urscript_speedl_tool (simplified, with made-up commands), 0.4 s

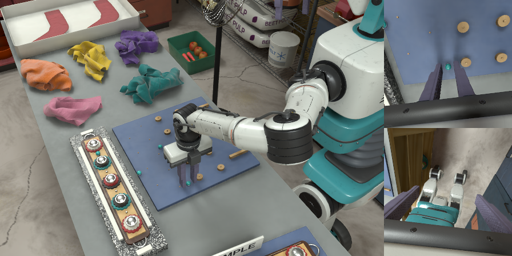R 369 643 1237, 6 95 -31, 84 12 54, 128. L -8 890 668, 0 100 0, 87 0 49, 26. Base. Camera 923, 0 71 71, 100 0 0

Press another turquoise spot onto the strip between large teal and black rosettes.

right: speedl(in_tool([0.000, 0.000, 0.000, 0.00, 0.00, 0.00]), a=5)
right: rq_move(0)
left: speedl(in_tool([0.000, 0.000, 0.009, 0.00, 0.00, 0.00]), a=5)
left: rq_move(203)
set_base([0.000, 0.000, 0.000])
